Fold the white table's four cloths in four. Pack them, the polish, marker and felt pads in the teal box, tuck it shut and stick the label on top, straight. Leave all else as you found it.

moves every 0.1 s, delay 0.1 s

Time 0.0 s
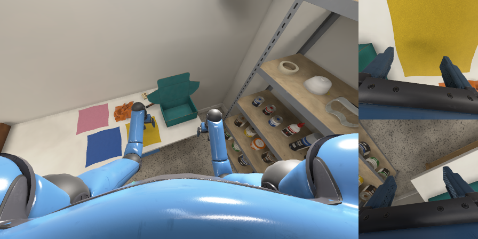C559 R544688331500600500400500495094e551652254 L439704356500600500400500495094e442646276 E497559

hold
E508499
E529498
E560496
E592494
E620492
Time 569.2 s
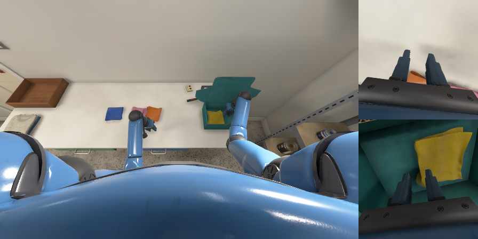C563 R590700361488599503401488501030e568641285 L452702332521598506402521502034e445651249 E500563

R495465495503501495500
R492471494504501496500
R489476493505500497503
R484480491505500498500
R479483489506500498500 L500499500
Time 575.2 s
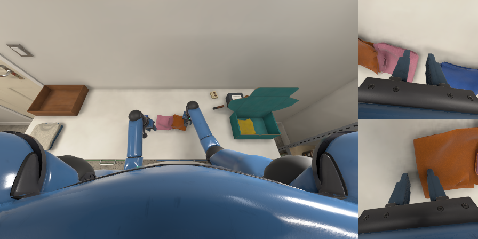C563 R516715351493600501402493519036e543646275 L452702333521598507402521502034e444651249 E500563

R499505500
R500504500
hold
hold
hold
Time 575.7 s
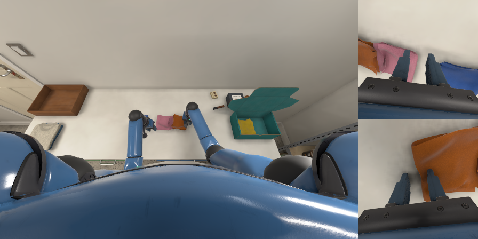C563 R516717352493600502402493519036e543646275 L452702332521598507402521502034e445651249 E500563

hold
R500501499500500500496
R499501499500500500492
R498501500
R497501500499500500488
hold
R498501500500500500496
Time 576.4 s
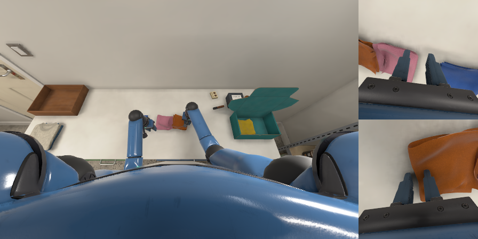C563 R515717352493600501402493519024e543645276 L452702333521598507402521502034e445651249 E500563

R498501500
R498501500500500499496
R498501500
R498501500500500500495
R498501500
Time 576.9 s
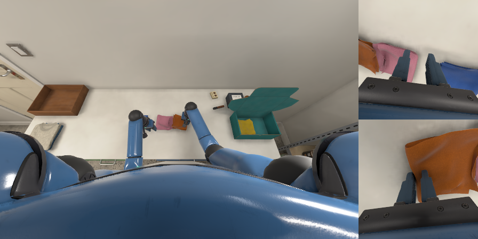C563 R514717352494600501402494519016e542645276 L452702333521598507402521502034e445651249 E500563

R498501501500500500497
R498501501
R498501501500500500497
R498501500
R497501500
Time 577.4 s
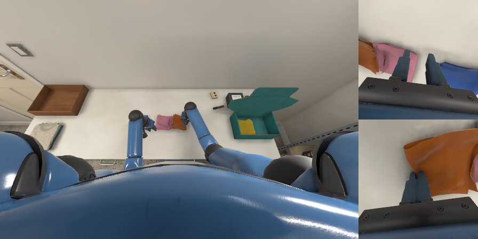C563 R513717352494600501402493519004e542645277 L452702333521598507402521502034e445651249 E500563

R497501501
hold
R498501500
R499501500
hold
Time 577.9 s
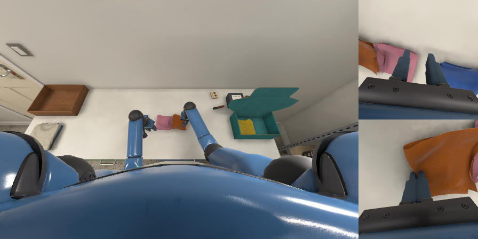C563 R512717352494600502402493519004e542645277 L452702333521598507402521502034e445651249 E500563

hold
R500497500500500499500
R501493500
R502490500499499498500
R504489500
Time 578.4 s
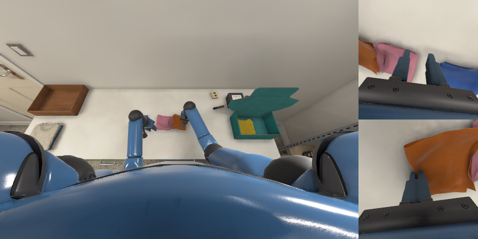C563 R513715352495600501402495519004e542645276 L452702332521598507402521502034e445651249 E500563

R504488500500500498500
R505487499500500498500
R506485498500499499500
R507484498501498499500
R509483498502498499500
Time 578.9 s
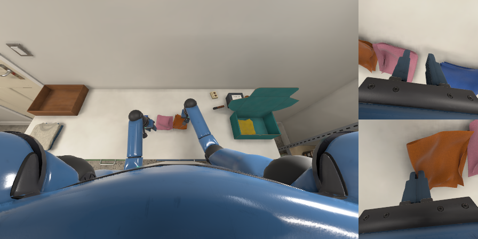C563 R515708352498600501402497518004e542645276 L452702332521598507402521502034e445651249 E500563

R512482497502498499500
R514481495502498499500
R515480495503498499500
R517480494
R518480494502499500500
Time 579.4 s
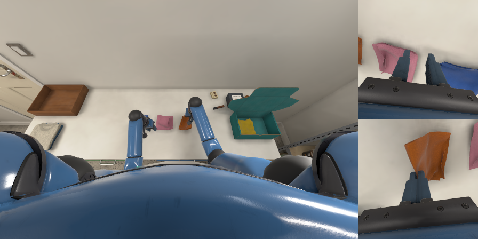C563 R522697349499600506401498514004e545647270 L452702332521598507402521502034e445651249 E500563

R518480494502498500500
R518480494502498499500
R518481494504498499500
R519481494505498499500
R521481494505498499500
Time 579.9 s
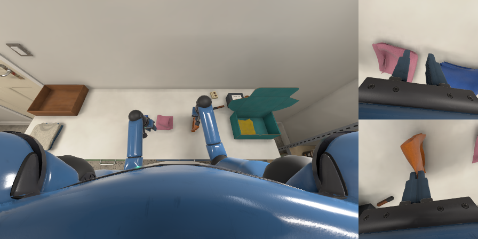C563 R534685345500599513401498510004e549649263 L452702332521598506402521502034e445651249 E500563

R522480494505498499500
R523481493505498499500
R524481493505498499500
R525481492505498499500
R526480492505498499500
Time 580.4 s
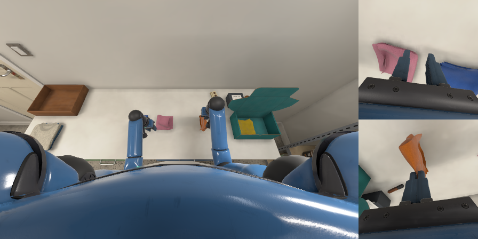C563 R545675342500598522400499506004e551650257 L452702332521598507402521502034e445651249 E500563

R528480492505498499500
R529481491505498500500
R529481491505498500500
R528482492505498499500
R517489494
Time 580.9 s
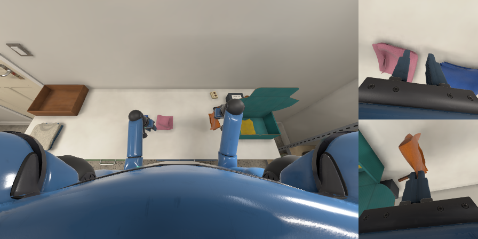C563 R561665337499595531400499502004e553651252 L452702332521598507402521502034e445651249 E500563

R505496498
R500499500
hold
hold
R500500500
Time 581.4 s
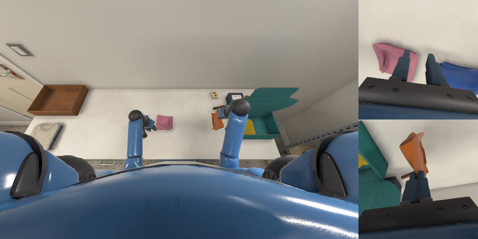C563 R564663336500595532400499502004e554651251 L452702332521598506402521502034e445651249 E500563

hold
hold
hold
hold
hold
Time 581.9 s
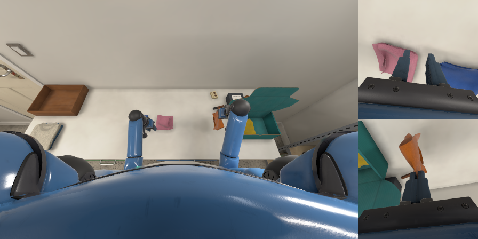C563 R564663336500595532400499502004e554651251 L452702332521598507402521502034e445651249 E500563

hold
hold
hold
hold
hold
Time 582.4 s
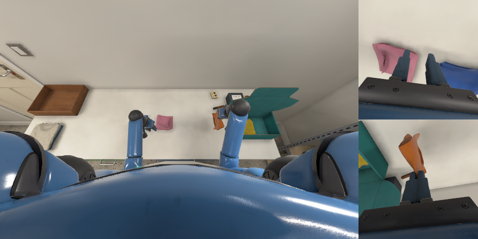C563 R564663336500595532400499502004e554651251 L452702332521598507402521502034e445651249 E500563

hold
hold
hold
hold
hold
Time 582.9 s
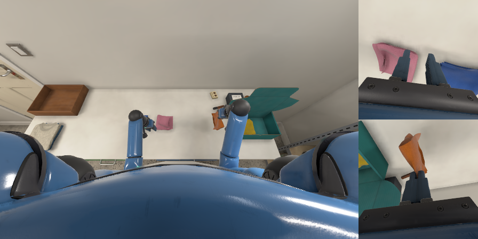C563 R564663336500595532400499502004e554651251 L452702332521598507402521502034e445651249 E500563

hold
hold
hold
hold
hold
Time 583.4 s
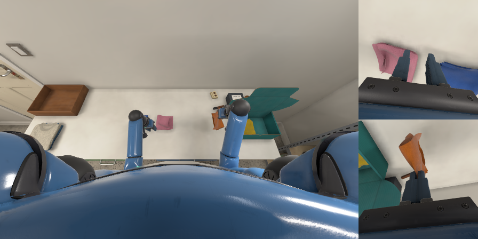C563 R564663336500595532400499502004e554651251 L452702332521598507402521502034e445651249 E500563

hold
hold
hold
hold
R508494498502499498500
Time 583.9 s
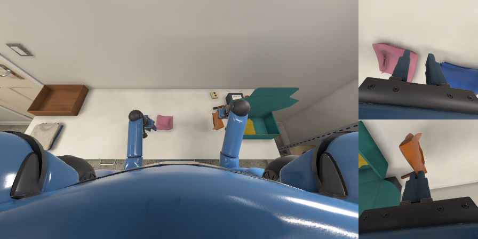C563 R564663336500595532400499502004e554651251 L452702332521598507402521502034e445651249 E500563

R517489496502499497500
R520488496502500497500
R521488497503500497500
R522490497502500497500
R523490498502500497500
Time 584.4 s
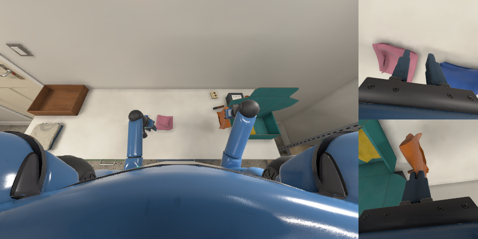C563 R573657334504593536400504501004e554651251 L452702332521598507402521502034e445651249 E500563

R523491499502500496500
R524493499502500496500
R525494499502500497500
R525495499502500497500
R527497500501500496500
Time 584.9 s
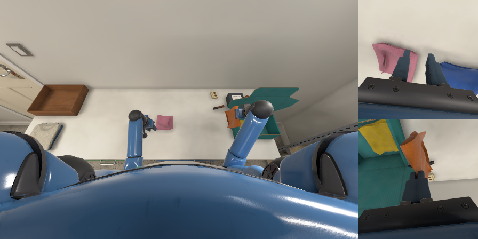C563 R587653334510591540401510501004e556651254 L452702332521598507402521502034e445651249 E500563

R529498501499500496500
R532498501498501497500
R533498501498501497500
R533499502499500497500
R533499502499500497500
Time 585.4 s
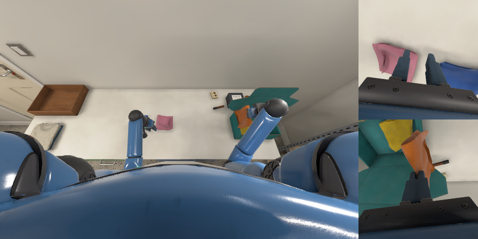C563 R604652334515591538401516501004e561650259 L452702332521598507402521502034e445651249 E500563

R531499502498501497500
R528499502498501497500
R525501502498501498500
R523503502497501500500
R523505502496501501500
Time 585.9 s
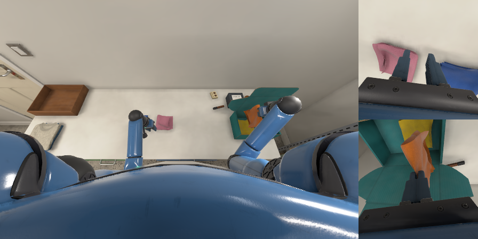C563 R619653335519592534402520501004e568648265 L452702332521598507402521502034e445651249 E500563

R523508503496501501500
R520510503496501501500
R517511503496500501500
R512512503496500501500
R507513503496501501500
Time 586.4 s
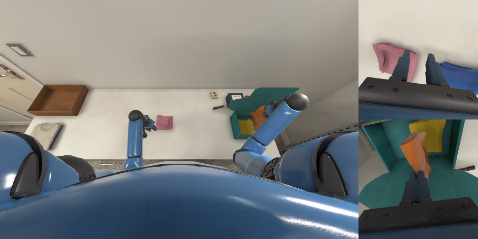C563 R631658337517595527401517501004e575645270 L452702332521598507402521502034e444651249 E500563

R502516504496501501500
R499518504495501502500
R496521504494501504500
R495522505494501504500
R494521504494501504500
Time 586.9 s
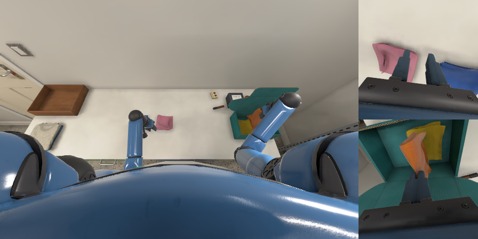C563 R631668339512598517401512501004e576644273 L452702332521598507402521502034e445651249 E500563

R493518503494500503500
R493513503496500503500
R492510503498500502500
R489508502499500502500
R487508502499500502500
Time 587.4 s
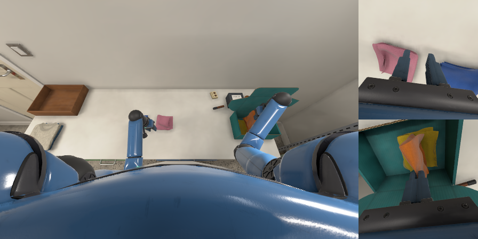C563 R627677341507599509400507501004e576643275 L452702332521598507402521502034e445651249 E500563

R486506502498500501500
R484505501498500501500
R482504501499500502500
R483503500499500502500
R490501500499500501500
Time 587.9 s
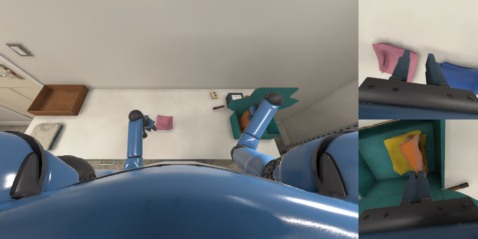C563 R617680342503600506400503501004e572644275 L452702332521598506402521502034e445651249 E500563

R497499500
hold
hold
R500500500
hold
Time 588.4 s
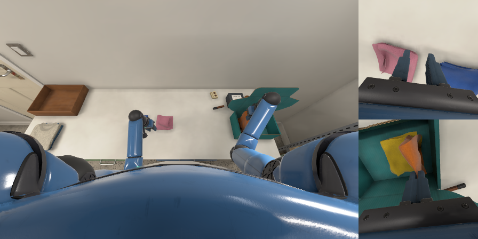C563 R616680342503600506400503501004e572644275 L452702332521598507402521502034e445651249 E500563

hold
hold
hold
hold
hold
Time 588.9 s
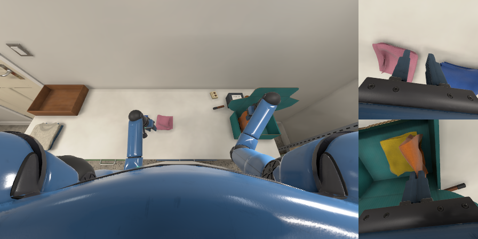C563 R616680342503600506400503501004e572644275 L452702332521598507402521502034e445651249 E500563

hold
R496502500499500501500
R492505500499500502500
R492506500499500502500
R494507500499500502500
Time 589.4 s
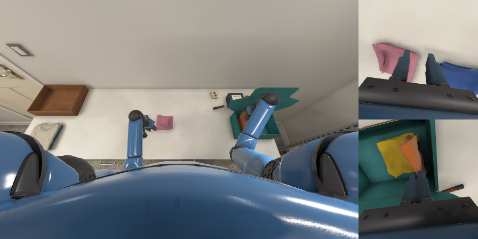C563 R614682342501600504400501501004e572644275 L452702332521598507402521502034e445651249 E500563

R497508500499500503500
R500509499499500503500
R503510500500500503500
R504511500500500503500
R505511500499500503500
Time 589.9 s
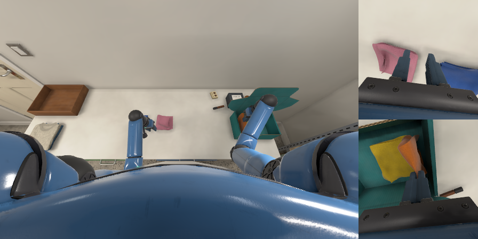C563 R614687342496600503400496501004e572644275 L452702332521598507402521502034e445651249 E500563

R506512500499500503500
R508513500499500503500
R510514499500500503500
R512514499500500503500
R514515500500500503500
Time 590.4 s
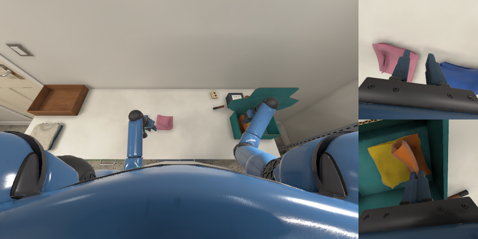C563 R618694342490599502401490501004e576642277 L452702332521598507402521502034e445651249 E500563

R516515500499500504500
R517515500499500504500
R517514500500500503500
R516512500500500503500
R514510500500500502500
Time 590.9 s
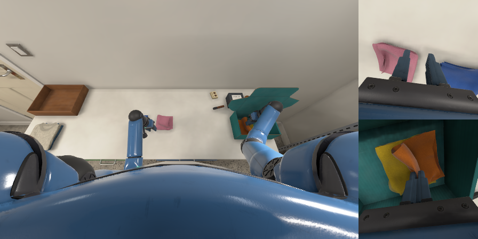C563 R627703342483598500402483501004e584638281 L452702332521598507402521502034e445651249 E500563

R514509499500500502500
R513509499500500502500
R513509500500500502500
R512508500500500502500
R512507500500500502500
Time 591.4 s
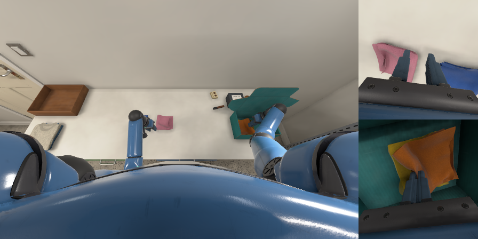C563 R635708342478598500402478501004e592631286 L452702332521598507402521502034e445651249 E500563

R512507500500500502500
R511505500
R506502500500500501500
R502500500
hold
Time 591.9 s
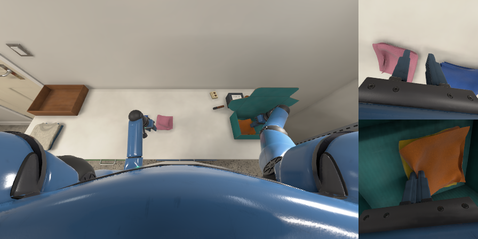C563 R639711341475597500403475501004e600623291 L452702332521598507402521502034e444651249 E500563

hold
hold
R500500500500500499506
R500500500500500499516
R500500500500500499500
R502499500500500498519
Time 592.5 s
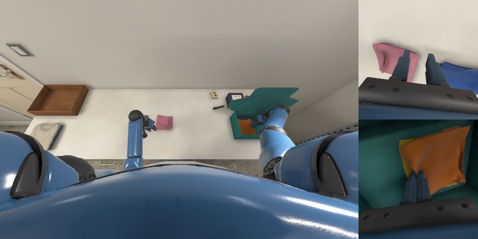C563 R639711342476597500403476501004e600623290 L452702332521598507402521502034e445651249 E500563

R505497499500500496500
R508495499500500494503
R509491499500500494500
R509487499501500494500
R505481498502500494500
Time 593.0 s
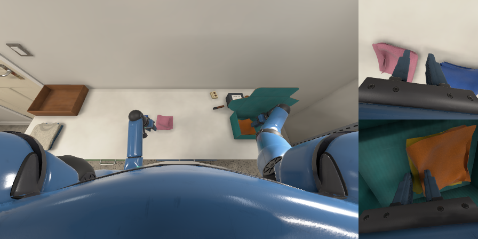C563 R643709341484599500401484501026e597627288 L452702332521598507402521502034e445651249 E500563

R500474498502500494504
R496467498503500494500
R493464496503500495500
R491466495503500495500
R489471496503500495503
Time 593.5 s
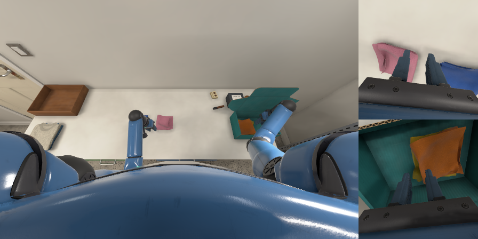C563 R643693340495600505400495501030e589636281 L452702332521598506402521502034e445651249 E500563

R486478496503500497500
R482483495503500499500
R475486494503500499500
R469487493503500499500
R464489491503500500500
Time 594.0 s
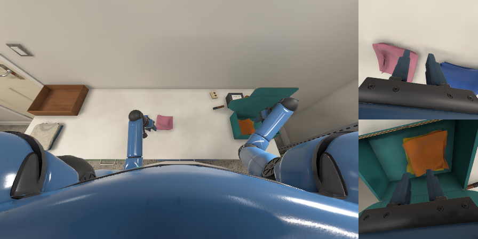C563 R633681337501599511400501501033e579642274 L452702332521598506402521502034e444651249 E500563

R460491490503500500500
R456494490503500499500
R456496491503500499500
R473498494
R491500497
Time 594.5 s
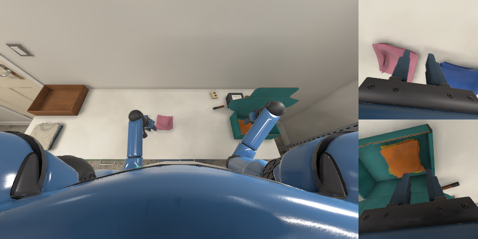C563 R609677332504598517400503502033e564649261 L452702332521598507402521502034e445651249 E500563

hold
hold
R501500501
hold
hold
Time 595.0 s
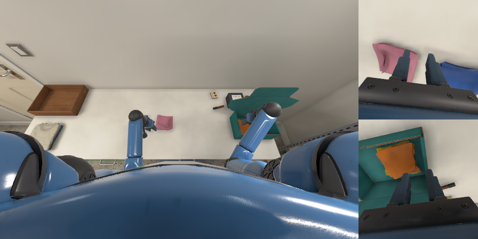C563 R609677332503598517400503502033e564649261 L452702332521598506402521502034e444651249 E500563

R500499500
R500499501
hold
hold
hold
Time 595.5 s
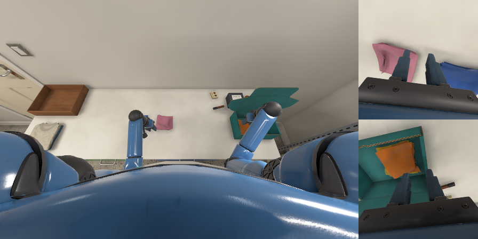C563 R609677332503598517400503502033e564649262 L452702332521598507402521502034e445651249 E500563

R479500500 L493496503501506501500
R458501502499500501500 L486491506501511503500
R451501503 L484490507501513504500
R451501503 L484491507502514503500
R452502503499500501500 L485492508502514503500
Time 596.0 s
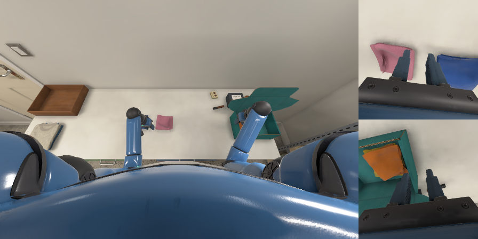C563 R595677333503599516400502502033e559650258 L447699335518598505403517515034e444651253 E500563

R453502503499500502500 L486492508502513504500
R453503503 L487492508502513504500
R453502504499499502500 L487493508501513503500
R453502504 L487494509501513503500
R453503505499500501500 L487495510502513504500
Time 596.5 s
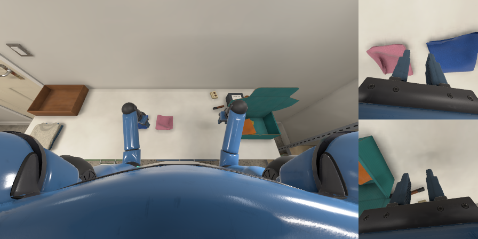C563 R568678335501599515400501501033e554651254 L439695339513599505409510540034e443650258 E500563

R454503505499500501500 L488496509501513503500
R454502505499500501500 L489496509500513502500
R455503505498500501500 L489496509500513502500
R455504506498500501500 L489496510500513503500
R455504506498500501500 L489496511500513503500
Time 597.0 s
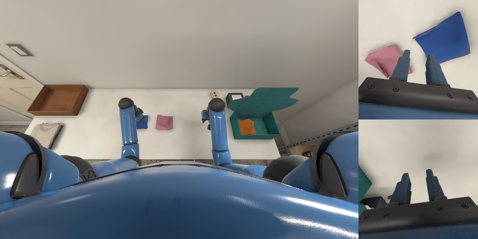C563 R543680338500599512400500501033e551650257 L433693344509599503422505562034e441649265 E500563

R455504506 L489497511500513502500
R455504507499500501500 L489497511500512502500
R455504507498500501500 L490497510500512502500
R456504507 L491497511500513502500
R456504507499500500500 L491498512500513503500
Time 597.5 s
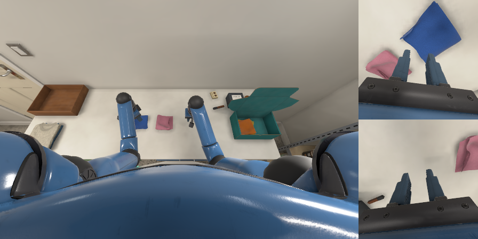C563 R518682342500600509400500502033e545649265 L427691350506600501439502579034e439647273 E500563

R455505507498500500500 L491498512500513503500
R455505508 L492498512500513502500
R455505508499500501500 L492498513500513502500
R455505507498500501500 L493499513500513502500
R455504507498500500500 L495499513499513501500
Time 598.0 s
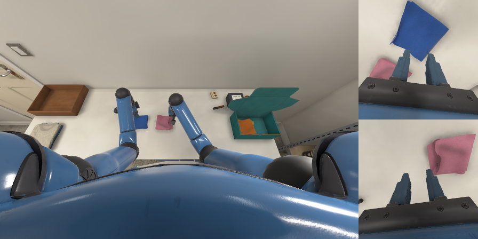C563 R493685346500600506400500502033e534644276 L422690357501600500461501592034e438644280 E500563

R455504508498500498500 L496500514498514500500
R455505508498500498500 L496500514497515500500
R455506508498500498500 L496500514497515500500
R457506508498500498500 L497500514498514499500
R460505508498500498500 L497501514498513499500
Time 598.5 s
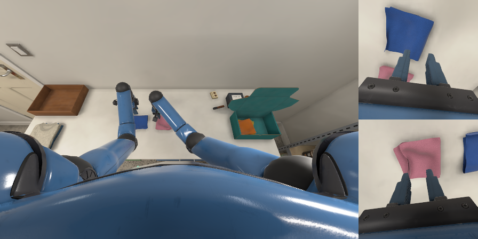C563 R468689351504600502400504502033e517632288 L420690365500600496488504599034e436640290 E500563

R473503505 L498500510499509500500
R490500502
hold
hold
hold
